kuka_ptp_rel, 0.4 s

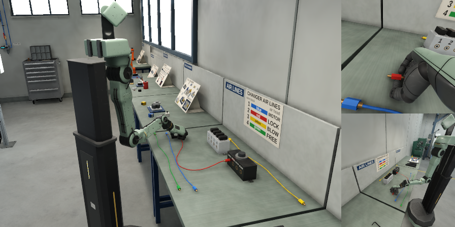R joints -10 0 98 -21 -57 68, 626 63 -2, 33 30 -90, 72 -69 3, 14, tips 23 33 128, 23 79 131, 8 53 90, -14 48 80. Torso joints 725. Base. Camera -817 -1240 848, 68 66 -32, 69 -73 -3

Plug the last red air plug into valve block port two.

PTP_REL {A1 0.02, A2 -0.04, A3 0.06, A4 0.02, A5 -0.01, A6 -0.02}
GRIP(7.0)
SET_thumb({thumb_x 0.1, thumb_y 1.0, thumb_z -0.3})
SET_index({index_x 1.3, index_y -5.6, index_z 0.2})
